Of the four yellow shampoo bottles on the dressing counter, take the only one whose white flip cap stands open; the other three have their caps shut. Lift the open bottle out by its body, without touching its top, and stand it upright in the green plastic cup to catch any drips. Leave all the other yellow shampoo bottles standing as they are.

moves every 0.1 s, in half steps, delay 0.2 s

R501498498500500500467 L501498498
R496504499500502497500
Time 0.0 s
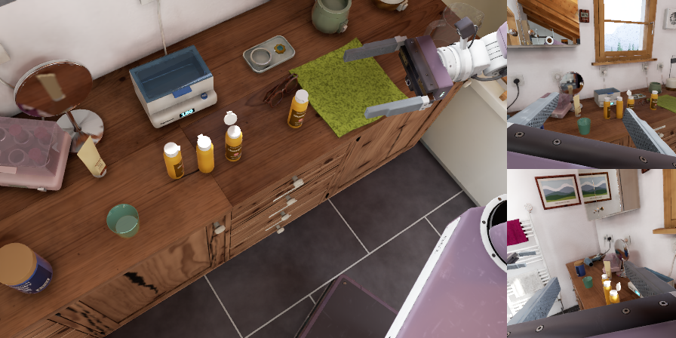C565 R555667369403507476476497597110e620603362 L472675260478507597594527519110e502609199

R487514498499504494500
R472530497499510487500 L500500500
R458548497501516478500
R449558492500518473500
R447562491500518470500
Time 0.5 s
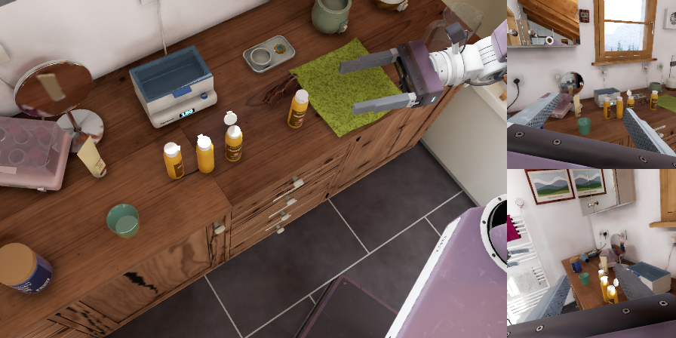C565 R549673369403516483483499598077e616602361 L472675260478507597594527519110e502609199

R448564494501518468500
R450564494499518467500
R453562493499518467500
R455560494499518467500
R456560495499518467500
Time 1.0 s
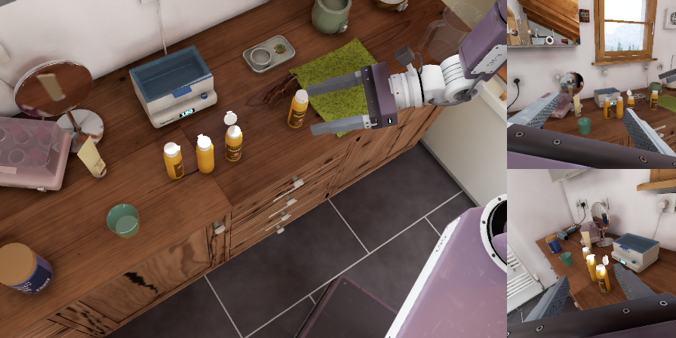C565 R535690367409542498499503600077e600599357 L472675260478507597594527519110e502609199

R456558495501518468500
R459554495501518471500
R465546497499518474500 L503498500
R474534498500514480500
R483520500499508487500
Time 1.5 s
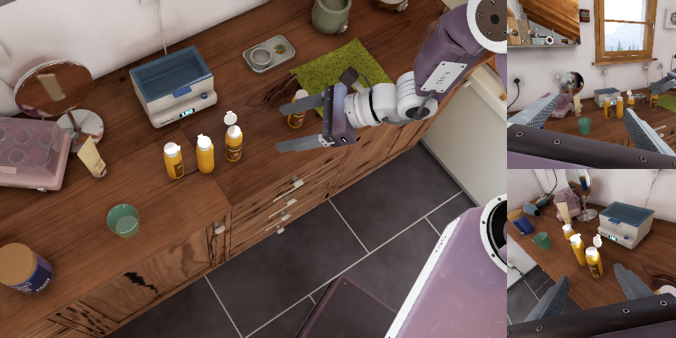C565 R523706366425565511515501599077e582599348 L471675260478507597594527519110e502609199

R491510499500504493500
hold
hold
hold
hold
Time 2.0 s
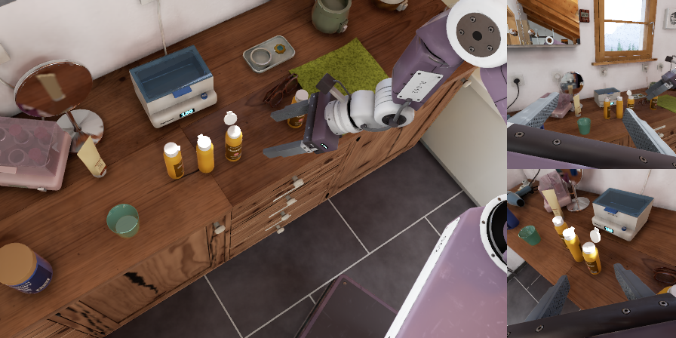C565 R521709365429570514519500598077e578599345 L472675260478507597594527519110e502609199

hold
R503498502
hold
hold
R500500500
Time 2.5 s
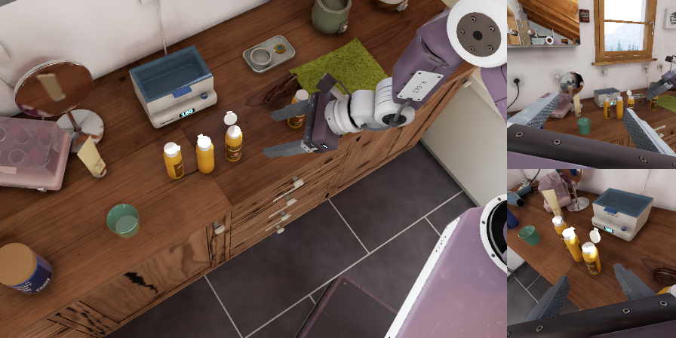C565 R521709366429570514519500598077e578599346 L472675260478507597594527519110e502609199

R493508502
R481518506
R463530510
R447540511
R442544512
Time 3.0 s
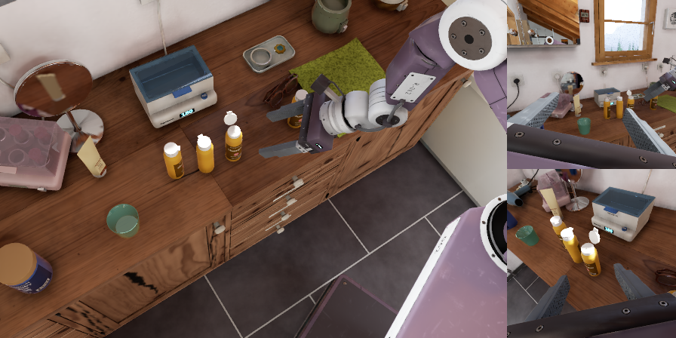C565 R516713367429570513519500598077e575604346 L472675260478507597594527519110e502609199

R443542513
R453534510
R463526507502500501480
R474518506
R485510504
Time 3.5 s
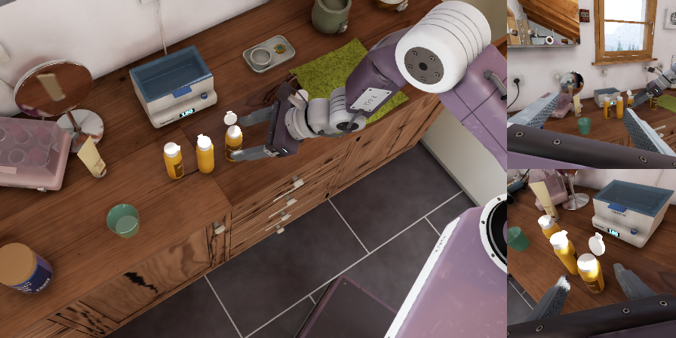C565 R502723370429569513519500598077e567616346 L472675260478507597594527519110e502609199

R493504502500502500500
hold
hold
R503498500500500500475
hold
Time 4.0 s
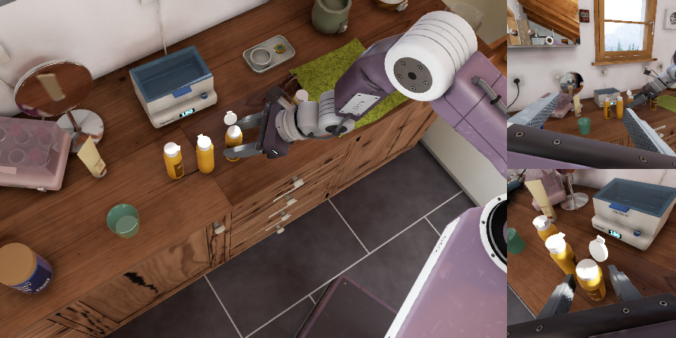C565 R500725370430570514519500598057e565618346 L472675260478507597594527519110e502609199

hold
hold
R503498500500500500494
hold
hold
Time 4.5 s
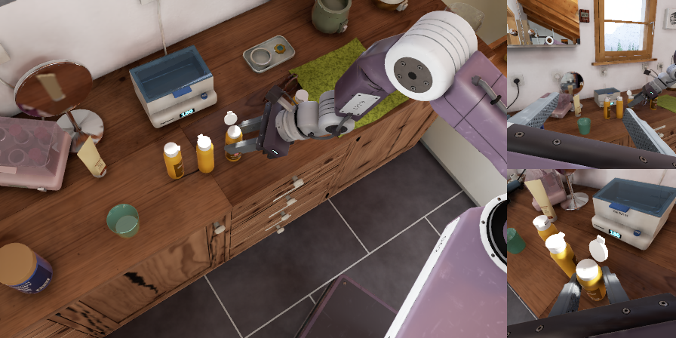C565 R500725370430570514519500598036e565618346 L472675260478507597594527519110e502609199

R503486500
R503470500
R504446495
R508424486500498500500
R513414465500494500500
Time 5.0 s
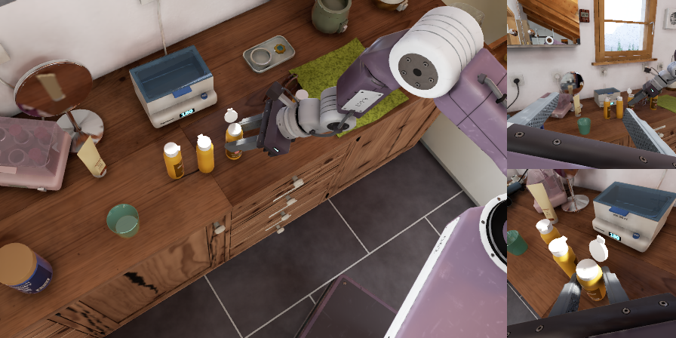C565 R500719370430570514520500598036e567613344 L472675260478507597594527519110e502609199

R514416441499490502500
R495426422499486502500
R472438413500482500500
R446448418500480500500
R426456429499480502500
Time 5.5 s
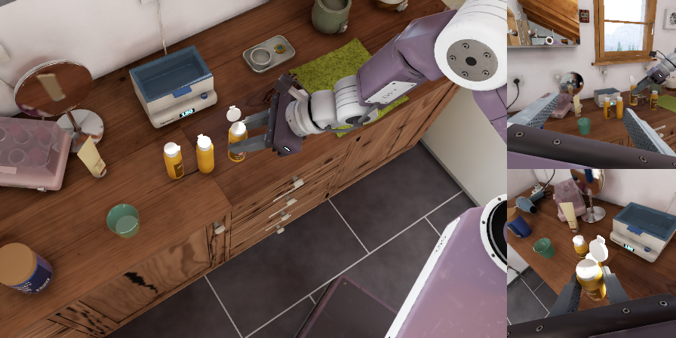C565 R500699354429570508510500599036e571595333 L472675260478507597594527519110e502609199

R413464439499482502500
R406472449499484502500
R403480454499486502500
R400488457500488503500
R402498461500488503500
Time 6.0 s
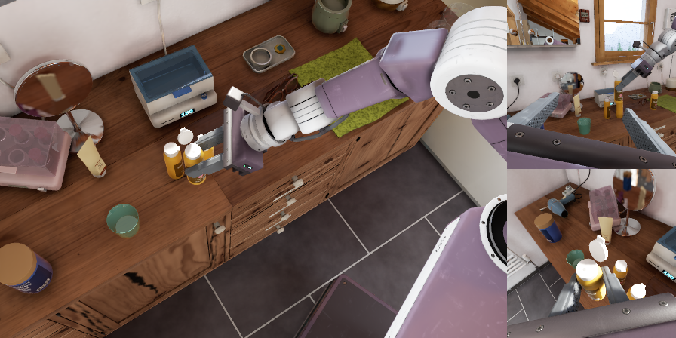C565 R477692338429570496495500600036e564596324 L472675260478507597594527519110e502609199

R407510465499490502500
R410524467499492502500
R414536465500492503500
R431546469500494503500
R449550475500496503500
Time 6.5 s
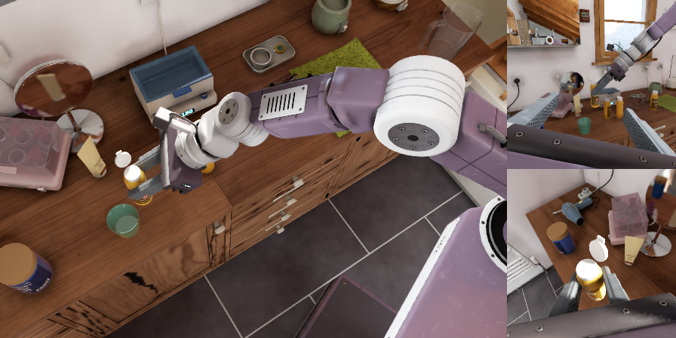C565 R452697328429570490486500599036e552614320 L472675260478507597594527519110e502609199

R470540483
R489526492499498502500
R500512497
R503504500
hold
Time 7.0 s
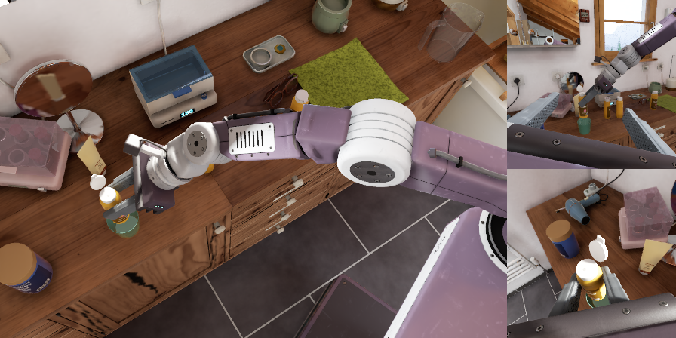C565 R444706324429570488483500599036e548629318 L472675260478507597594527519110e502609199

hold
R503508502
R503520502
R502538501
R503550500
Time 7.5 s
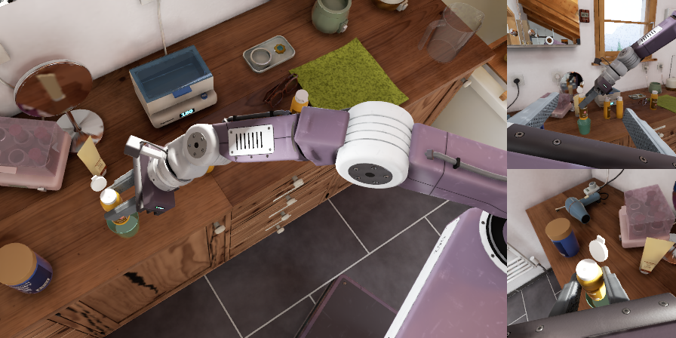C565 R444708324429570488483500599036e547631318 L472675260478507597594527519110e502609199

R503552500
R503546500
R504536501
R504526501
R503516500
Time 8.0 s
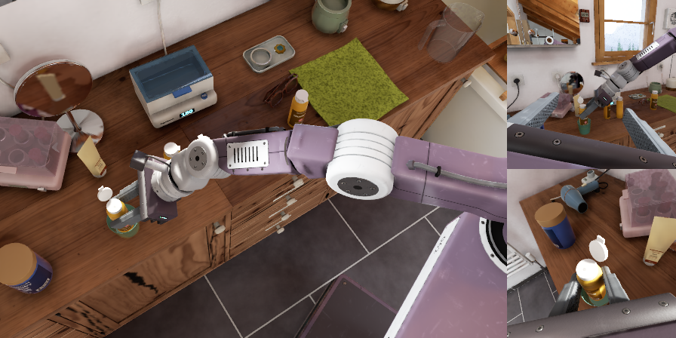C565 R444721324429570488483500599036e547642319 L472675260478507597594527519110e502609199

R503510500
hold
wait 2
R504500501500500500540
R504500501500500500540
R503500500500500500540
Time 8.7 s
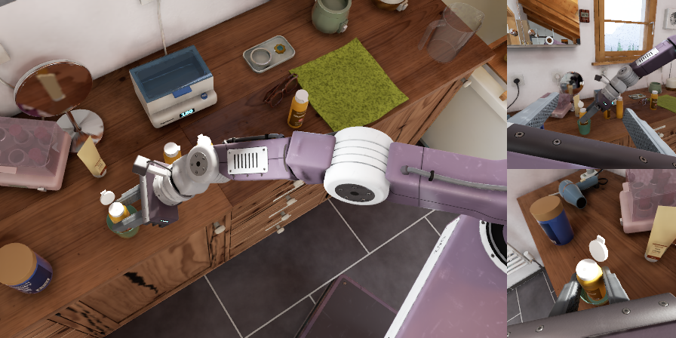C565 R444724324429569488483500599036e547646319 L472675260478507597594527519110e502609199

R503498500500500500521
hold
hold
R507494500
R513488502
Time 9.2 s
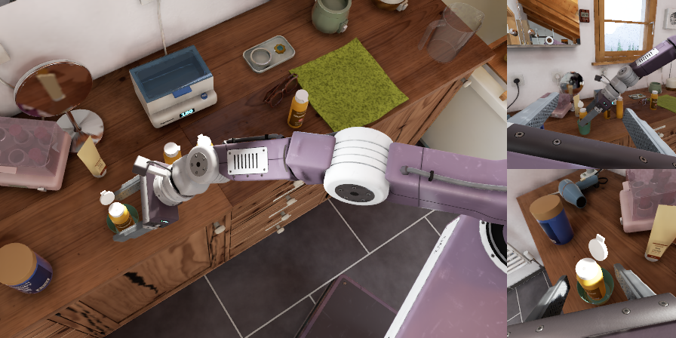C565 R444724324429570488483500599077e547646319 L472675260478507597594527519110e502609199

R529478504
R549464508
R563452512
R573448511
R576446511
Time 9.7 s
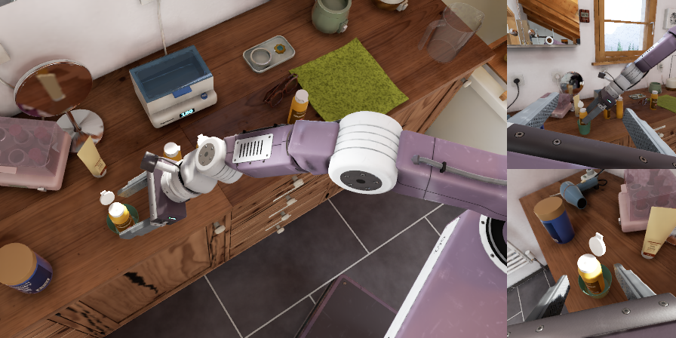C565 R451719326429569488483500599077e548629320 L472675260479507597594527519110e502609199

R576448511
R563456509
R544470505
R526482502
hold
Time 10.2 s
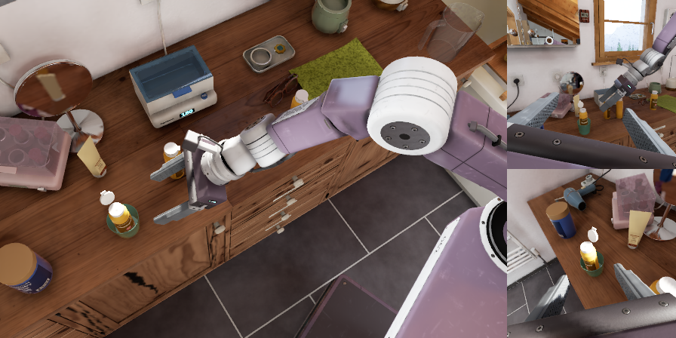C565 R468706329429569488484500599077e555609323 L472675260479507597594527519110e502609199

hold
hold
hold
hold
hold
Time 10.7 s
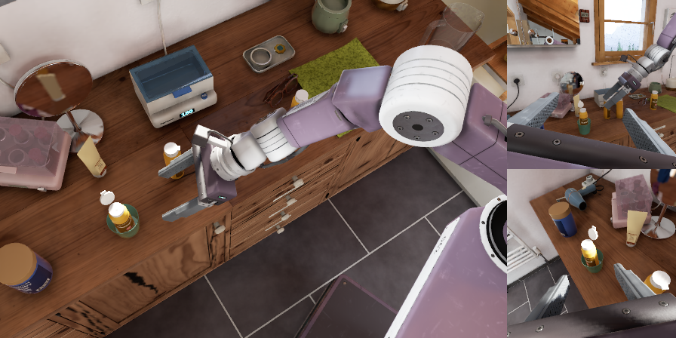C565 R470705329429570488483500599077e556608323 L472675260478507597594527519110e502609199

hold
hold
hold
hold
hold
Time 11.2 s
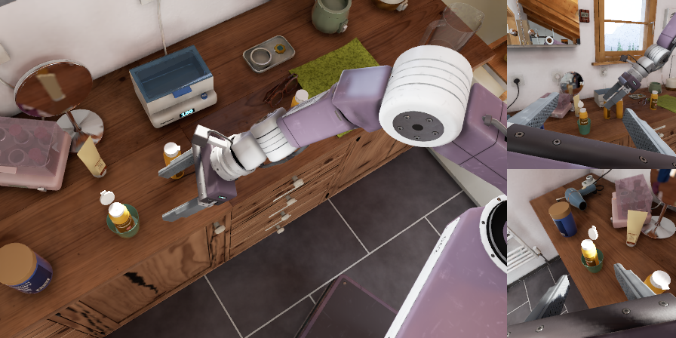C565 R470705329429570488483500599077e556608323 L472675260478507597594527519110e502609199

hold
hold
hold
hold
hold
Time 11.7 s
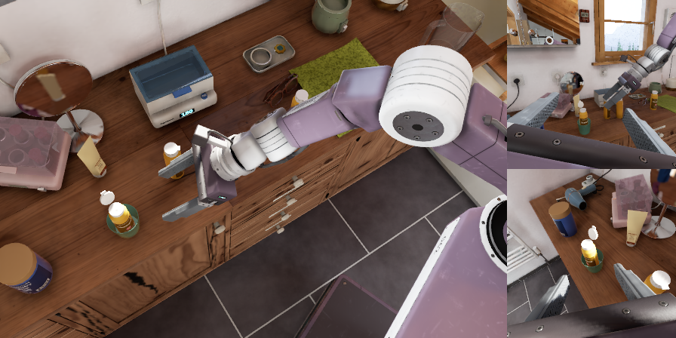C565 R470705329429570488483500599077e556608323 L472675260478507597594527519110e502609199

done
